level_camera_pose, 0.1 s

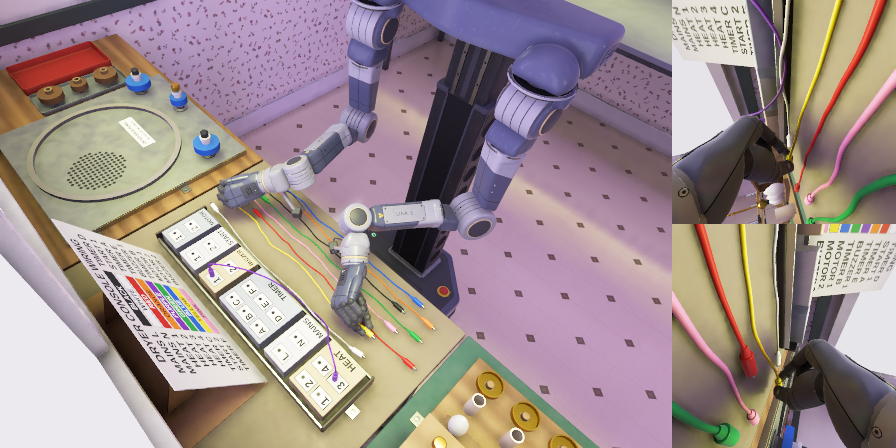R -236 893 802, -59 57 57, -72 -3 -70, 0, tips 14 36 125, 16 57 126, 6 43 70, -10 40 62, -21 39 56. L 121 892 430, 56 57 -60, 71 3 70, 0, tips 13 -37 126, 16 -58 127, 6 -43 69, -10 -40 61, -21 -40 55. Base. Camera 920, 5 78 63, 100 -7 0
R441723451441557557428497430000t500500500i500500500m500500500r500500500l500500500 L530723357556557440571503570000t500500500i500500500m500500500r500500500l500500500 B500500500

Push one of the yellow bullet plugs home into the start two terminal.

R441722450444562555428496431000t501509497i502491497m500500497r500500498l500501498 L529721358554562443570504571000t503488496i502512496m500500498r500499499l500499498
